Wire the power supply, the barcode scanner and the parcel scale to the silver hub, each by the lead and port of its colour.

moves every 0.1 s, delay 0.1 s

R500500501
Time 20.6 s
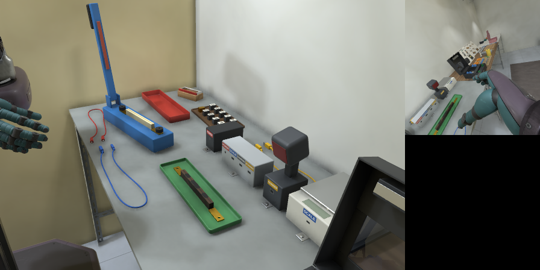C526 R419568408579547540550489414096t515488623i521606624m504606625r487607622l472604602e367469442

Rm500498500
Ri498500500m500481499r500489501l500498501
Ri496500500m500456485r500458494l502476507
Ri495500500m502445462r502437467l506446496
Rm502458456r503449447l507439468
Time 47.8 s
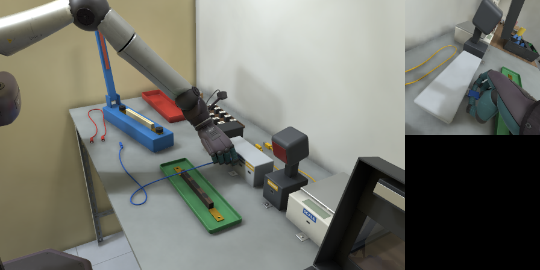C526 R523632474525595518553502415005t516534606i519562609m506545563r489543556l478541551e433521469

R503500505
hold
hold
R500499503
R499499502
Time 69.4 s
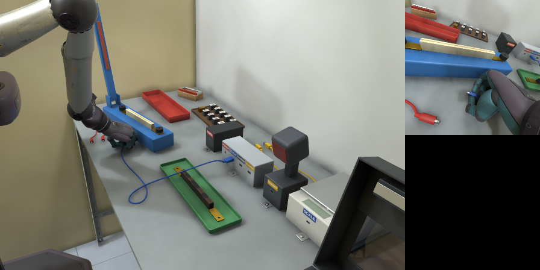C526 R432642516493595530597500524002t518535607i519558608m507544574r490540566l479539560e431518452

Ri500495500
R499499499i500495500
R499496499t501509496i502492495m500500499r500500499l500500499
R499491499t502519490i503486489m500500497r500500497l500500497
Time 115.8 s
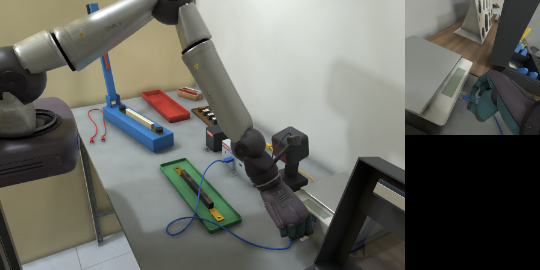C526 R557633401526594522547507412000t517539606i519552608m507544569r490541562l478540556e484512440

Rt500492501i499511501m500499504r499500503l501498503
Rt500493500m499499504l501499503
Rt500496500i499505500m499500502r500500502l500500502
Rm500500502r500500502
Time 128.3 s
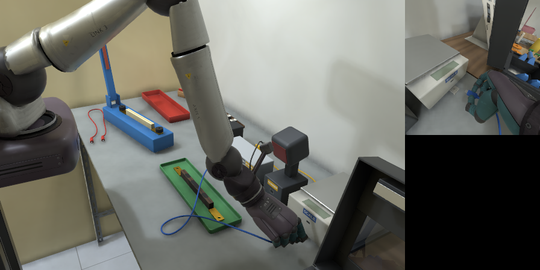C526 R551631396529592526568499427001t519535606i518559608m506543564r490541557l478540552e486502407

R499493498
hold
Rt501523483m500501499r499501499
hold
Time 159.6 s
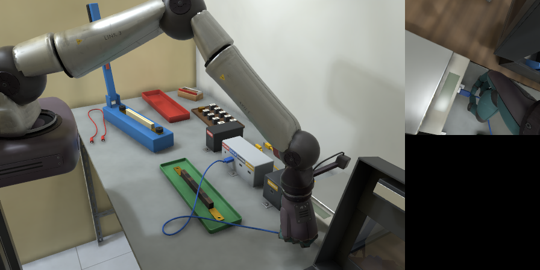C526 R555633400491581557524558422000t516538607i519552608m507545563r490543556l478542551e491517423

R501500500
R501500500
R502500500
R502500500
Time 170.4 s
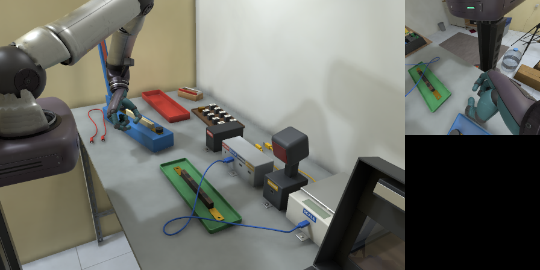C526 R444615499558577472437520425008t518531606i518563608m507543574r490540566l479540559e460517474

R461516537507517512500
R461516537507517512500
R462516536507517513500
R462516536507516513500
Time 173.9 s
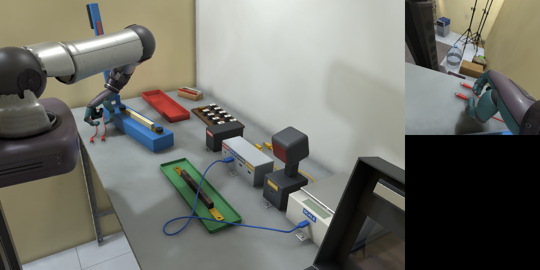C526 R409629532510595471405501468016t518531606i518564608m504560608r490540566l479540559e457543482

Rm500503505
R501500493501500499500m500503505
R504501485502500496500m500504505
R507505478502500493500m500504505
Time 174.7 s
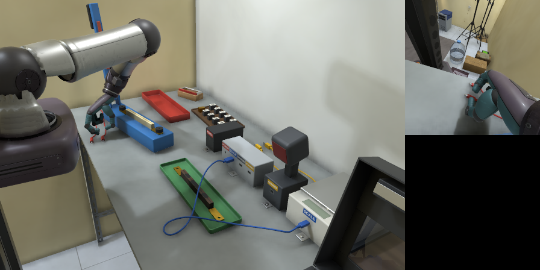C526 R412633525519595474406510468021t518531606i518563608m503569621r490540566l479540559e461540478

R514510502m501504504
R517502504
R517496504
R510489505500498501500
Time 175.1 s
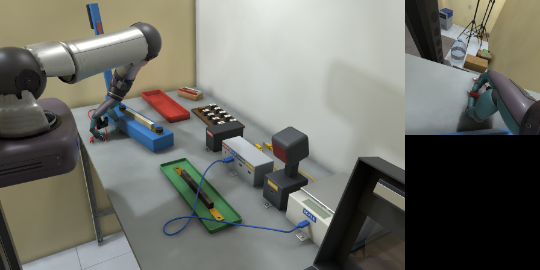C526 R418635526519595474406510468023t518531606i518563608m504574625r490540566l479540559e462541478

R499483508501494504500
R489482512501491507500
R483485516501488509500
R484491514501490508500
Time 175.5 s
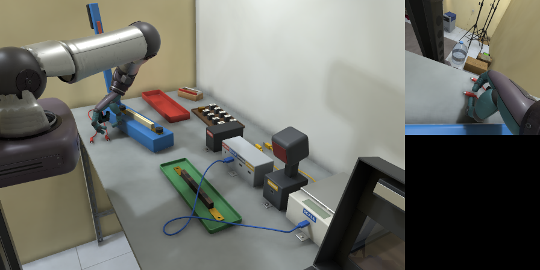C526 R415630531514596476409503459023t518531606i518563608m504574625r490540566l479540559e459542480

R489496508500493506500
hold
R499500499500499501500
hold
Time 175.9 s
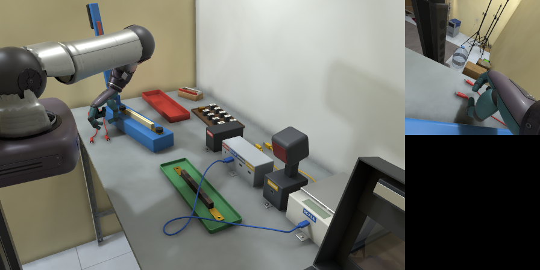C526 R413629533511597477411499455023t518531606i518563608m504574625r490540566l479540559e456544482

hold
Rm500490501
Rm500482493
Rm501482493
Rm501483491
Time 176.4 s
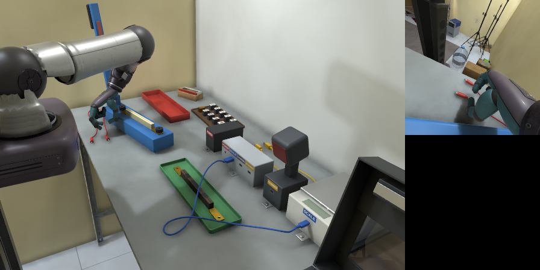C526 R413629533511597477411499455015t518531606i518562608m504558620r490540566l479540559e456544482

Rm501485490
Rm501485489
Rm501487488
Rm501488487
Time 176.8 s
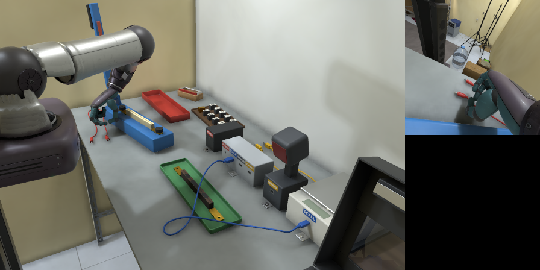C526 R413629533511597477411499455006t518531606i518563608m505540608r490540566l479540559e456544482

Rm500492489
Rm500496491
Rm500499493
Rm500500494
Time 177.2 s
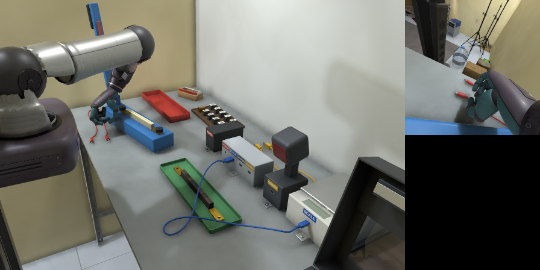C526 R413629533511597477411499455002t518531606i518563608m505532596r490540566l479540559e456544482

Rm500500494
Rm500501494
hold
hold
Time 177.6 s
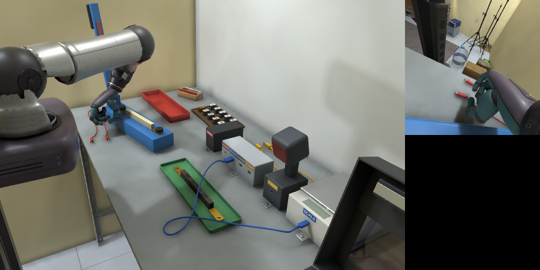C526 R413629533511597477411499455002t518531606i518563608m505533588r490540566l479540559e456544482

R499499498
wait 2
R500505493500499499500
R501511489499497499500
R502520484499496498500
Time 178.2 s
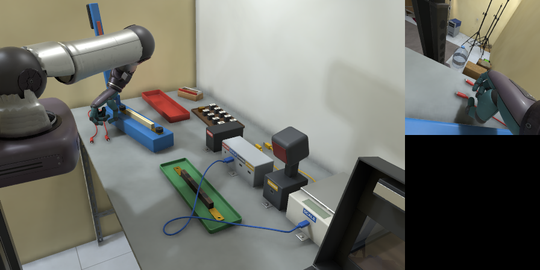C526 R413630532512596476411500454003t518531606i518563608m506533587r490540566l479540559e457544482

R502525483499496498500
R501526486499497499500
R500524491
R499519495500499500500
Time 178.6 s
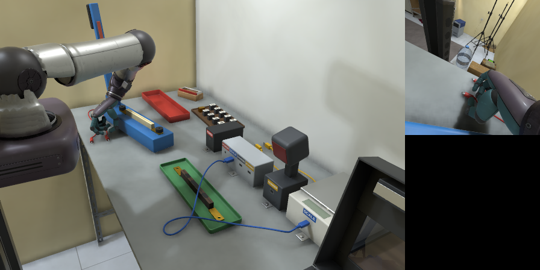C526 R414638528514596475413500450003t518531606i518563608m506533587r490540566l479540559e457548482

R499513497
R500508498
hold
R500502498
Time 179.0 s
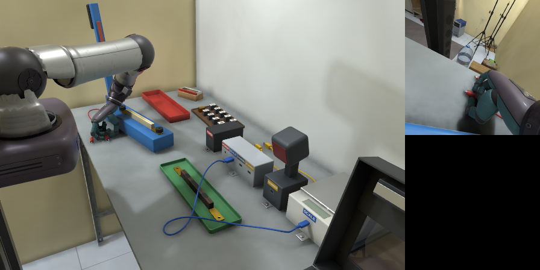C526 R414642528514596476413500450002t518531606i518563608m506533585r490540566l479540559e456550482

Rm500501504
Rm501501506
Rm501502507
Rt500505500i501495500m500506498
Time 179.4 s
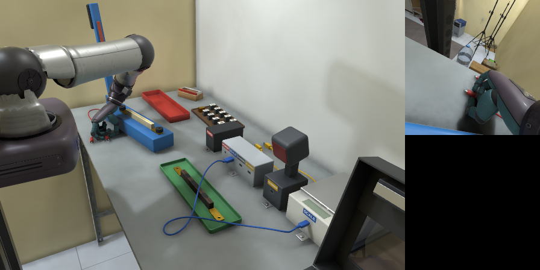C526 R414641528514596476413500450002t518531606i518563608m507532587r490540566l479540559e456550482

Rm500512488
Ri501495500
Ri500500499m500506493
Rt500505497i501493496m500501498r500500499
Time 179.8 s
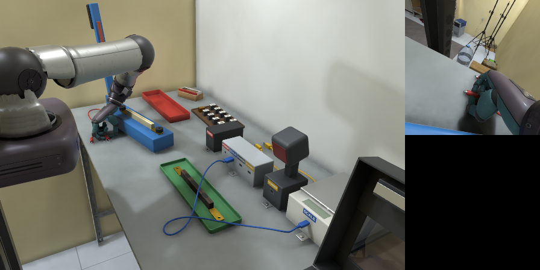C526 R414642528514596476413500450002t518535607i519559608m506543575r490540566l479540559e456550482

Rt502514491i503484490m500500497r500500497l500500498
Rt503521484i505478484m500500497
Rt503521486i505479486m500500497r500500497l501500497
Rm500500497r500500497
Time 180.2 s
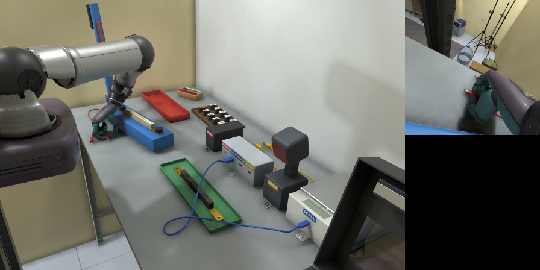C526 R414642528514596476413501450000t519537605i519557607m507544571r490540563l479540557e456550482

Rt501516491i504482490m500500497l501501498
Rt500512493i503486492m500500497r500500497l500500498
R499498498t500509495i502489494m500500497l500500498
R499496498m500500497r500501497l500500498
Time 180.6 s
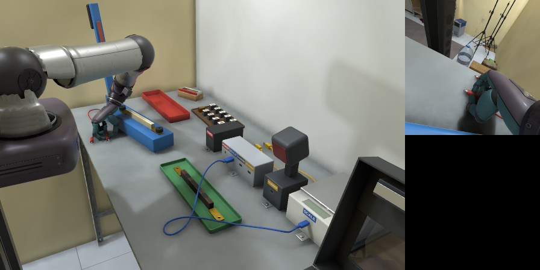C526 R414642528514596476413501450000t518536606i519557608m507544568r490540560l479540554e456550482

R499491498m500500497r500501497l500501498
R500486498
R500479498m500500497r500501498l500501498
R500473498
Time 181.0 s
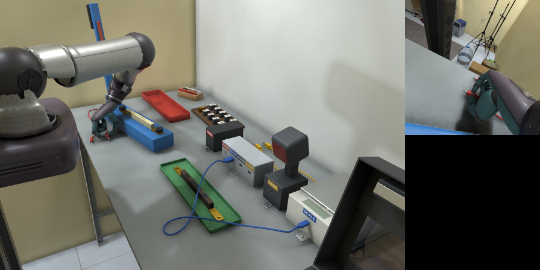C526 R414637528515596476413501450000t518536606i519556608m507544564r490541557l478541552e457548482

R499471498
R499472498m500501499r500501499
R499478498
R499484498
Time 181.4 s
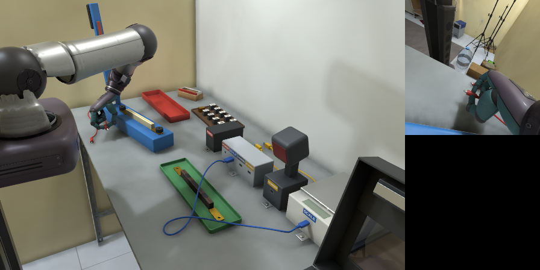C526 R414629527514596476413501450000t518536606i519556608m507544562r490542556l478541551e459542480

R499491498
hold
hold
hold
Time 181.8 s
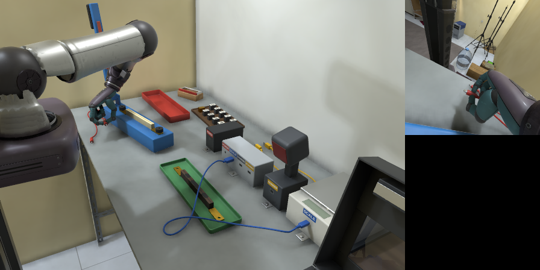C526 R414626527514596476413501450000t518536606i519556608m507545562r490542556l478541551e459540480

R500500498
R501498497500499500500
R505494493500496500500
R511488488500492500500
R519479481500487501500
R526470474500481502500
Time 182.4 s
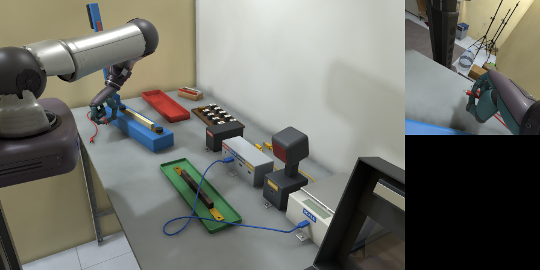C526 R417623525516596477417500444000t518536606i519556608m507545562r490542556l478541551e461538479

R533461467500476502500
R539457464500472502500t500511494i502489493r499501500
R544459464500470501500t501513492i503486491
R547465468500468500500t501516490i503484489
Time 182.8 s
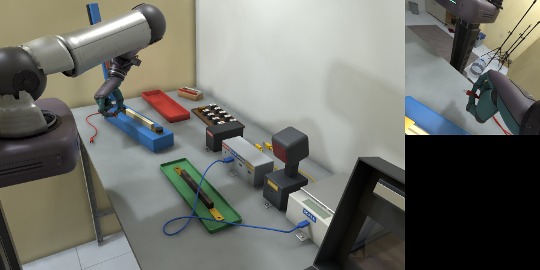C526 R430610515520597483437499422000t518536606i519556608m507545562r490543556l478541551e467526471

R550474474501467499500t501518488i504482487
R553482481502467497500t502520486i505480485
R556491486503466496500t502522484i504478483e501477489
R558496490503467495500e499477490
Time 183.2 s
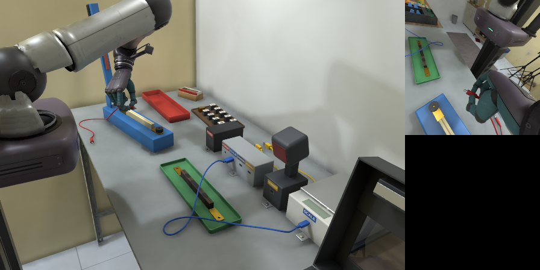C526 R450603508527596496475503403000t518537605i519556608m507545562r490543556l478541551e471517463

R559500491502467496500e501481489
R560502490501469497500
R560503489500471498500
R559504488499473498500
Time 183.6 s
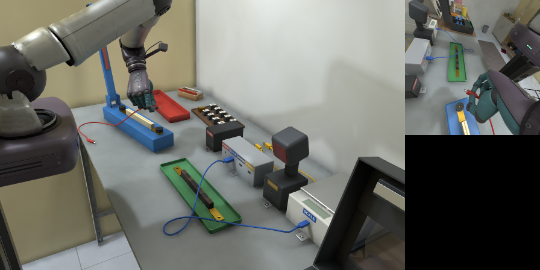C526 R468604506529595506507504400000t518537606i519557608m507545562r490543556l478541551e473509457

R558504488498474498500
R555507488497475498500
R550514489498478498500
R542522491498481499500
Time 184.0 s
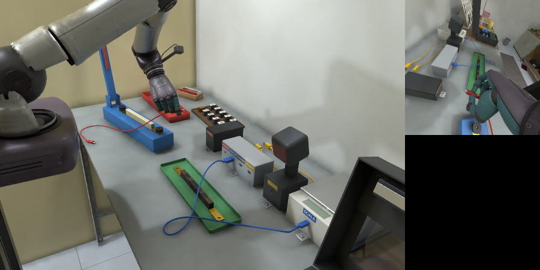C526 R486606503528595512535501406000t518537606i519557608m507545562r490543556l478541551e477507449

R531534493499486499500
R522543496499491499500
R514549499
R511549502
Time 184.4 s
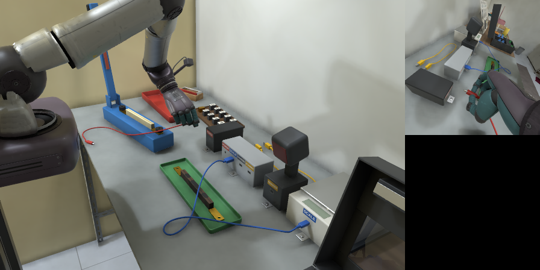C526 R496618502527595514547499412000t518537606i519557608m507545562r490543556l478541551e480514450

R510543503
R509534504
R508524503
R506515501t502519487i504480485m500501500r500500499l500501500
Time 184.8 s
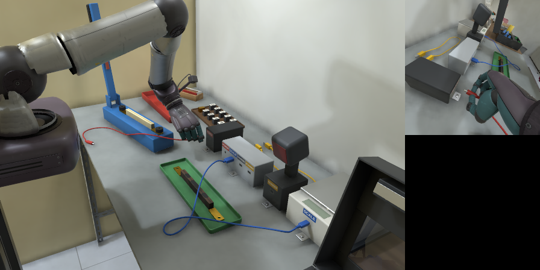C526 R499631504527595514547499412000t518537606i519557608m507545562r490543556l478541551e481523454

R503507500t501515491i503484489m500501499r500501498l500501499
Rt500511494i502487492m500501498
Rt500509495i502489493m500500499
hold
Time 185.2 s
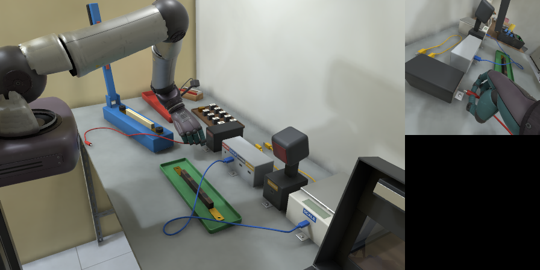C526 R500633504528595514547499412000t518536606i520556608m507546561r490544555l478542550e481525454

hold
Rm500500501r500500501l501500501
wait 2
R502501499501502500500
R505502500501504500500
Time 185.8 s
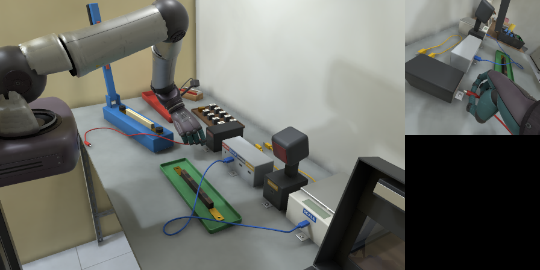C526 R500633504528595514547499412000t518536606i520556608m507545562r490544556l478542551e481525454

R507503500
R507502501500503500500
R505500501
R504500501
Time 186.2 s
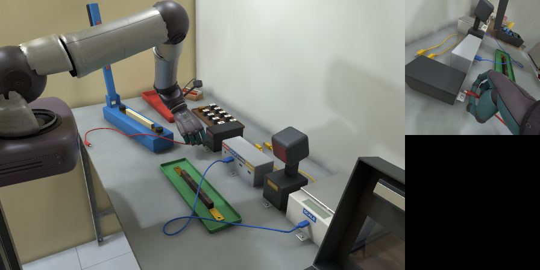C526 R502634505528595513543500410000t518536606i520556608m507545562r490544556l478542551e481526455

R503500501
R503500500
R502500500
R502500499
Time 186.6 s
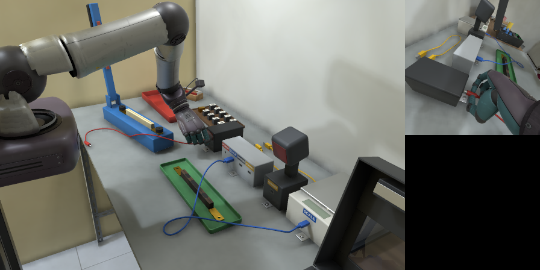C526 R503634505528595513543500410000t517536606i520556608m507545562r490544556l478542551e481526455

R502499499
R502499500t502510495m500500501
R502499501t503513493i501487492
R501499502t503515491i502485490
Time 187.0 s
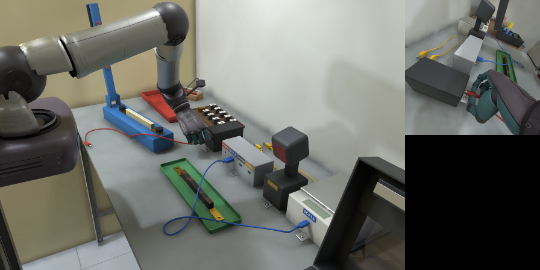C526 R504633506528595513543500410000t517536606i520556608m507545562r490544556l478542551e481527455

R502498502t503518489i502483488
R503498502t504520487i503481486
R504499502t504522486i505480485
R505499502t504522485i505479484
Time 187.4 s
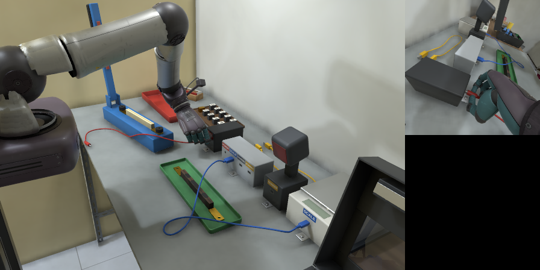C526 R504633506528595513543500410000t517536606i519556608m507545563r490544556l478542551e481527455

hold
hold
R503499499
R502499498
hold
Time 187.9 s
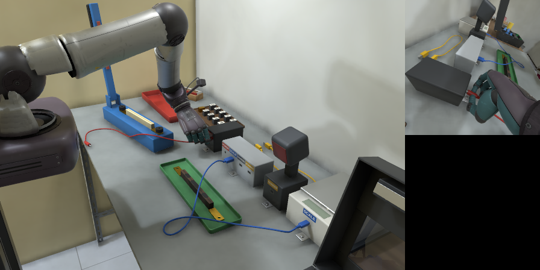C526 R504633507528595513543500410000t517537606i519557608m507545563r490544556l478542551e481527455

hold
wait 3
R504498499
R506497499
R508497500
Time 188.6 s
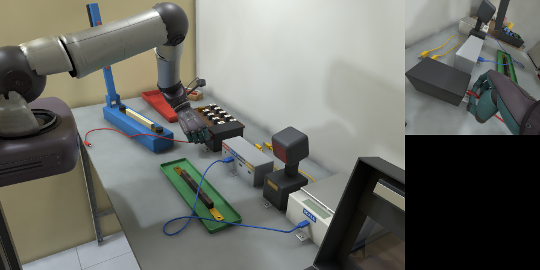C526 R504633507528595513543500410000t517537606i519557608m507545563r490544556l478542551e481527455

R510497501
R510497502
R511497502
hold
